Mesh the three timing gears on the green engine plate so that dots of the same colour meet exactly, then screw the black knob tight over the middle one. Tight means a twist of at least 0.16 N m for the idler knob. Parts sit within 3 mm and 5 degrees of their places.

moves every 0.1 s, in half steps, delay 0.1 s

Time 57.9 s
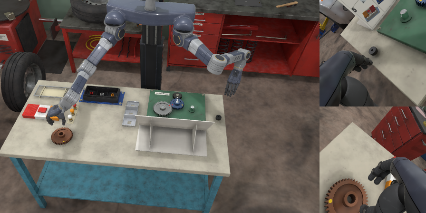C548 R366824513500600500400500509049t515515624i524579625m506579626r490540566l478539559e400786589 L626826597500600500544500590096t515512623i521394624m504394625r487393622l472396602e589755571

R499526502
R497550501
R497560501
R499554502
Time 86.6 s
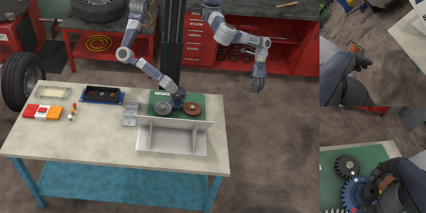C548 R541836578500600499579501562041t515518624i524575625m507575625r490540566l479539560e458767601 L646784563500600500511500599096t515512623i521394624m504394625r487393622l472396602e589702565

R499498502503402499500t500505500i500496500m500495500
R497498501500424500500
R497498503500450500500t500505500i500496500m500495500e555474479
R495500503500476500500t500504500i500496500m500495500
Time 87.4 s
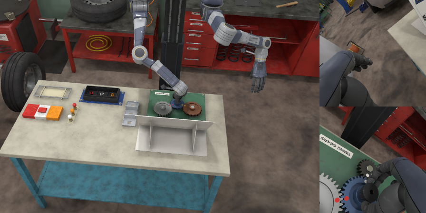C548 R541836578500600500522500598032t515521624i524568625m506569625r490540566l479539560e480757589 L646784563500600500511500599096t515512623i521394624m504394625r487393622l472396602e589702565

R497500501500558500500t502522495i499493498m500490497r500500497
R497500501498584499500t502522494i499491498m499489496l500500497
R495500503498602499500m499488496r500500497e401540555
R495502503498608499500i498491498r500500497l501501498
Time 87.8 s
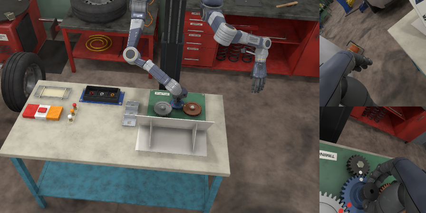C548 R541836578499600499572501569028t514525624i524568625m506569625r490540563l479539557e463764597 L646784563500600500511500599096t515512623i521394624m504394625r487393622l472396602e589702565

R497502503500606500500t503520495l501501498
R497502503500604500500r500500497l501501498e440542584
R497502503500602500500
R497502503500596500500t504520495r500501497l500500498
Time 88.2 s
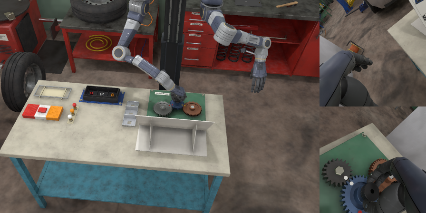C548 R541836578499600500600501507028t514526624i524568625m506569625r490540560l479540554e451771610 L646785563500600500511500599096t515512623i521394624m504394625r487393622l472396602e589702565

R497502503500594500500
R497504503500594500500i499490497l500500498
R496504505499594502500r499501498l500501498
R496504505499594504500
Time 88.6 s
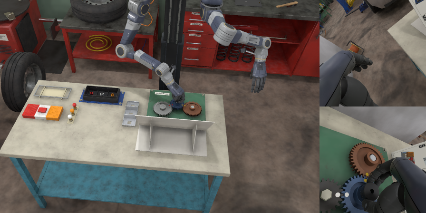C548 R541836578501600500580499440028t515526624i524568625m506568625r491541557l479540552e454783635 L646784563500600500511500599096t515512623i521394624m504394625r487393622l472396602e589702565

R497502503499596502500
R497502501499600502500
R497502501499604502500
R497502503499606502500
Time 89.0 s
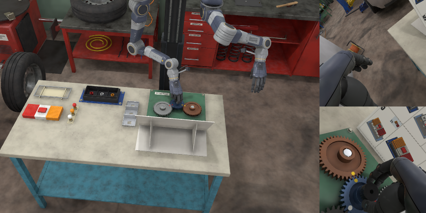C548 R541836578501600500509500400028t515524625i524567625m506567625r490542556l478541551e477788656 L646784563500600500511500599096t515512623i521394624m504394625r487393622l472396602e589702565

R496504505501608503500e658472551
R496504505501608503500
R496502505501606503500
R496502505501606503500e628440465
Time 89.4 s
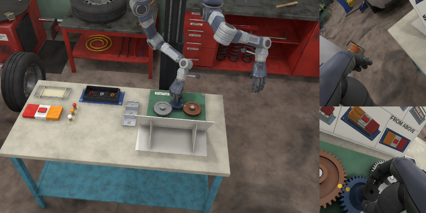C548 R541836578501600500442500418028t515524625i524567625m506567625r490542556l478541551e503783663 L646784563500600500511500599096t515512623i521394624m504394625r487393622l472396602e589702565

R498502506499608502500
R498502506499596502500
R498500506502572501500t504522493i498492498m500490496r500501499
R498500506502546501500t502511497i499496499m500495498r500501500
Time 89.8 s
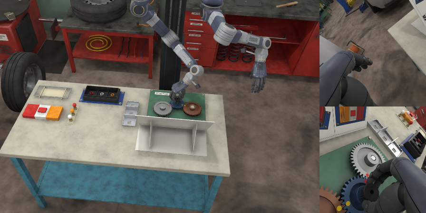C548 R541836578501600499402500479028t514524625i524567625m506567625r490542556l478541551e527770653 L646784563500600500511500599096t515512623i521394624m504394625r487393622l472396602e589702565

Rt501500500i501500500m500499500r500499500
Rt501498500i501501500m500501500r500499500
R498502508502500501500t501498500i500503500m500502500
Rt501497500i500504500m500504500
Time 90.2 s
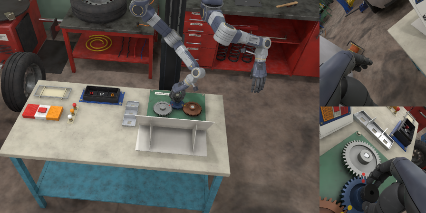C548 R541836578500600499400500493032t513521625i525568625m506569626r490541556l478541551e531766647 L646784563500600500511500599096t515512623i521394624m504394625r487393622l472396602e589702565

R500502506t501496500i500506500m500506500r500499502l500499501
Rt501497500r500499504l501497503
Rt501499500r500499507l500498505
R498500506500490500500i499501501
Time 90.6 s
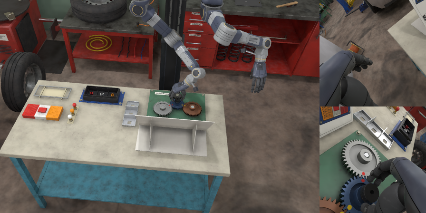C548 R541836578500600500400500493041t514518624i524574625m506574626r490540559l479539553e531766647 L646785563500600500511500599096t515512623i521394624m504394625r487393622l472396602e589702565

R499500504500476500500
R497502503500450500500t500501500r500500502l501500502e465532539
R497502503500420500500r500500502
R497500503500398500500r500500502l501500502
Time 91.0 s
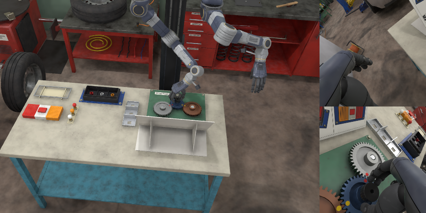C548 R541836578500600500406500466041t515518624i524574626m506575626r490540564l479539557e527770652 L646785563500600500511500599096t515512623i521394624m504394625r487393622l472396602e589702565

R497498503500392500500r500500502l500500502e385562552
R496498501500392500500
R498500499500392500500e354552497
R499498497500392500500
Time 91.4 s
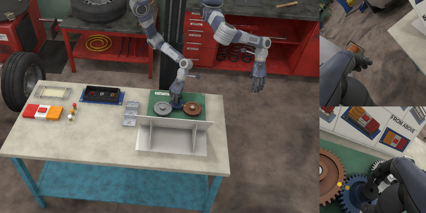C548 R541836578500600500460500408041t515519624i523574626m506575626r490540566l479539559e503783663 L646784563500600500511500599096t515512623i521394624m504394625r487393622l472396602e589702565

R500498500501392498500
R499498502501394498500
R497500503502398501500e393492439
R495502503502402501500
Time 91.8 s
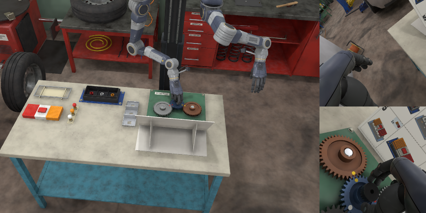C548 R541836578499600499539499408041t515519624i523574626m506575626r490540566l479539559e470788652 L646784563500600500511500599096t515512623i521394624m504394625r487393622l472396602e589702565

R495502503503406499500
R497502503503410499500
R498500499501412498500
R496502499503412499500
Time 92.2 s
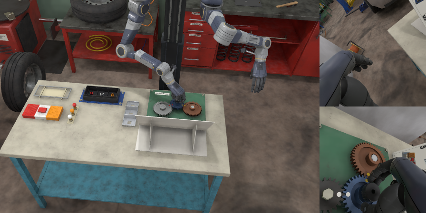C548 R541836579499600499593500464041t515519624i523574626m506575626r490540566l479539559e451780627 L646784563500600500511500599096t515512623i521394624m504394625r487393622l472396602e589702565

R494502498502408501500e485436380
R494500498502402501500
R496500501503398499500
R497500503503396499500
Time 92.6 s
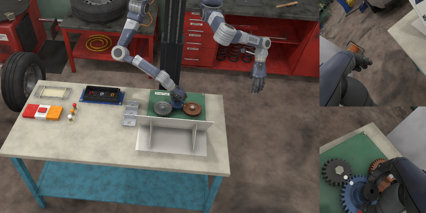C548 R541836578499600498596501526041t515519624i523574626m506575626r490540566l479539559e450770608 L646784563500600500511500599096t515512623i521394624m504394625r487393622l472396602e589702565

R497500503502394501500
R497500501502392501500
R499500502502402501500t500505500i500494500m501495500e604456449
R499498504500424500500
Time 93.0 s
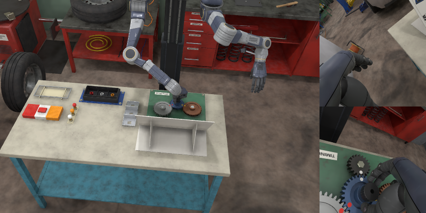C548 R541836578500600500549500587041t515519624i523574626m506575626r490540566l479539559e468761593 L646784563500600500511500599096t515512623i521394624m504394625r487393622l472396602e589702565

R497498503500450500500t500505500i500494500m500495500
R495500503500476500500t500501500i500493500m500494500
Rt500500499i500498500m500494500
Rm500494500
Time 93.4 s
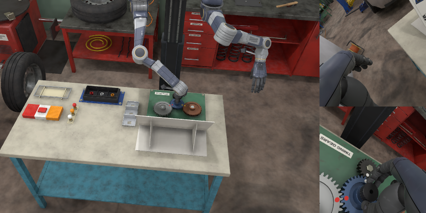C548 R541836578500600500519500598031t515522625i524568626m506568626r490540566l479539559e480756589 L646785563500600500511500599096t515512623i521394624m504394625r487393622l472396602e589702565

R497500501500512500500t501509498i500494498m500497498r500500499
R498500499500532500500t501517497i499490497m500494497r500500497l500501498
R496500499500558500500t502524494i499487496m499491495l501500497e441518515
R496500501500584500500t502517496i498490497m499493497r500500497l501501497
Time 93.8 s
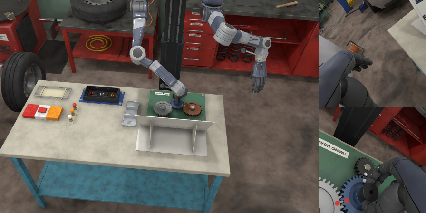C548 R541836578500600500535500594029t514524624i524567626m507567625r490540564l478539558e477758590 L646785563500600500511500599096t515512623i521394624m504394625r487393622l472396602e589702565

R495500503500602500500t503517496i498489497m499492497r500500497l501501498
R495502503498608499500t504519496i498488497m500491497r500500497l500500498e404542566
R495502503497608501500t504521494i498487496m500489496r500500497l500500498
R495502503500604500500r500500497l500500498
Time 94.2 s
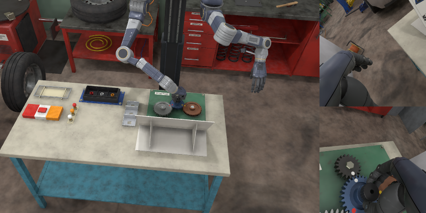C548 R541836578500600499589501545028t514525624i524568626m506568625r490540561l479540555e458765600 L646784563500600500511500599096t515512623i521394624m504394625r487393622l472396602e589702565

R495502503501598498500i498486496l500501498
R497502503500594500500t505520495r500501498l500501498
R496502505500592500500
R496502505500590500500
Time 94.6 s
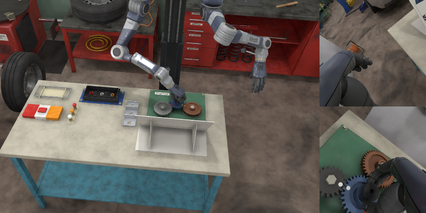C548 R541836578500600500594500467028t515525624i524568626m506568625r490541558l478541552e449777623 L646785563500600500511500599096t515512623i521394624m504394625r487393622l472396602e589702565

R496502505500590500500r500501499l500501499
R496504505499594502500
R498502506499598502500
R499502504499602502500r499501499
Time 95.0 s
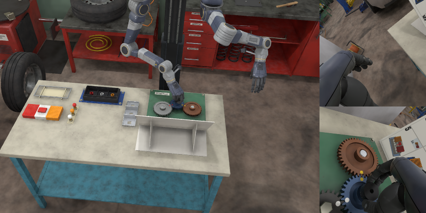C548 R541836578501600500551500414028t515525624i524568626m506568625r490541557l478542551e464787648 L646784563500600500511500599096t515512623i521394624m504394625r487393622l472396602e589702565

R497502503499606502500
R497502503499608502500
R498502506499608502500e663474561
R498502506499608502500
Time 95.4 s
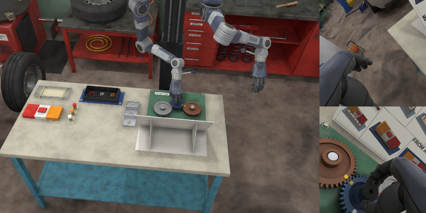C548 R541836578501600500484500401028t516524624i524567626m506566625r490542556l478542551e484788659 L646784563500600500511500599096t515512623i521394624m504394625r487393622l472396602e589702565

R498502506499608502500e649446498
R499502504499608502500
R499502504500608500500
R499500504500600500500t501521494m500491497r500501499
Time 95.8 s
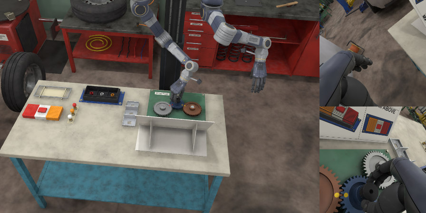C548 R541836578501600500417500443028t516524624i524567626m506566625r490542556l478542551e516777661 L646784563500600500511500599096t515512623i521394624m504394625r487393622l472396602e589702565

R499500502499580502500e558454428
R499500502499554502500t501513497i499492498m500495498
R499500504500526500500t501502500i500499500m500499500r500499500
Rt502499500i500502500m500501500
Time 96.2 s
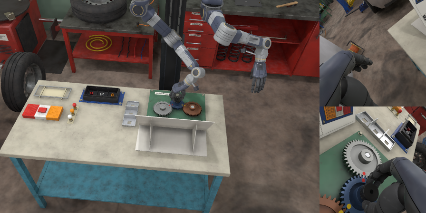C548 R541836578500600499400500492029t514524624i524567626m507567625r490543556l478542551e530767648 L646785563500600500511500599096t515512623i521394624m504394625r487393622l472396602e589702565

Rt502498500i500503500m500502500
Rt501497500i500504500m500503500
Rt501495500i500506500m500506500r500500502l500499501
Rt500496500r500500504l500500503
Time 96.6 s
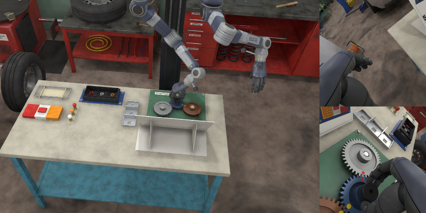C548 R541836578500600500400500493035t516520624i524571626m507570625r490542556l478542551e530766647 L646784563500600500511500599096t515512623i521394624m504394625r487393622l472396602e589702565

R497498501t500499500r500501505l500499504
R497498501500492500500t499501500r500499506l501497504
R497500501500478500500r500500504l501498504
R497502503500454500500
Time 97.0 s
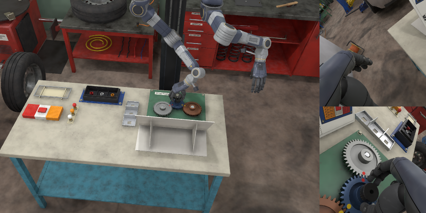C548 R541836578500600500401500488041t515518624i524575626m507574625r490541562l478539556e530767648 L646784563500600500511500599096t515512623i521394624m504394625r487393622l472396602e589702565

R497500503500422500500r500500502
R497500503500400500500l500500502e412560569
R497500501500394500500
R497498501498392499500r500499501
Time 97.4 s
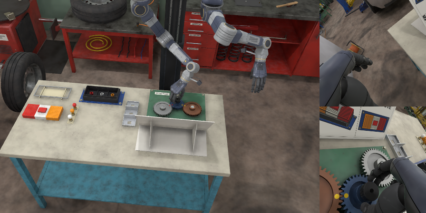C548 R541837578500600500433500426041t515519624i524575626m507574625r490541565l478539559e512779662 L646784563500600500511500599096t515512623i521394624m504394625r487393622l472396602e589702565

R498498499498392499500r500499501e355554503
R499498497500392500500
R498498499500392500500
R497498501501392498500e345508418
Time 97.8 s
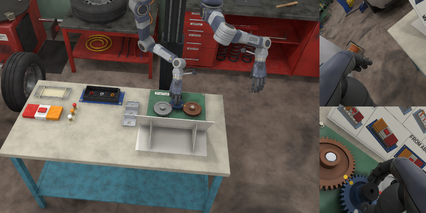C548 R541836578500600499498499400041t515519624i524575626m507574625r490540566l478539559e488787661 L646784563500600500511500599096t515512623i521394624m504394625r487393622l472396602e589702565

R497500503503394499500e378492422
R494504505502400501500
R499500504500406500500
R497500501503412499500
